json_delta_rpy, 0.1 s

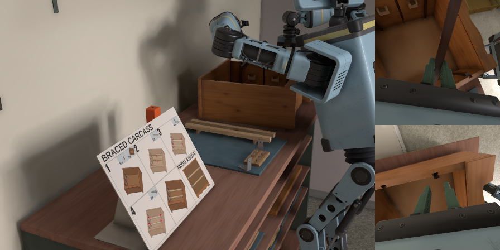R 447 -314 222, 0 0 -100, -96 -28 0, 28. L 476 -10 288, -24 -55 -80, -94 33 6, 13. Base. Camera -617 1705 750, 61 -70 -36, -76 -65 -2

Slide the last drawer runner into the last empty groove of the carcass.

{"left": {"position": {"x": -2.4, "y": -27.2, "z": 0.5}, "rotation": {"roll": -2.0, "pitch": 0.0, "yaw": -1.2}, "grip": 0.00}}
